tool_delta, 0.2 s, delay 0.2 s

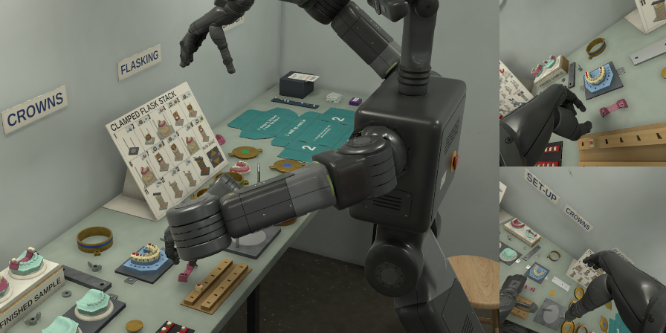R -94 434 1429, 0 100 0, -90 0 45, 96, tips 15 -12 123, 21 106 124, 4 106 125, -13 107 122, -28 104 102. L -153 870 1316, -1 100 0, 98 1 -19, 12, tips 15 -28 124, 15 -66 126, 6 -44 74, -10 -40 66, -21 -39 59. Base. Camera 944, 0 43 90, 100 0 0

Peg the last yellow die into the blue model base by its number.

R500500500500500500500 L471540510499501531501t500500500i500500500m500500500r500500500l500500499 B500500500
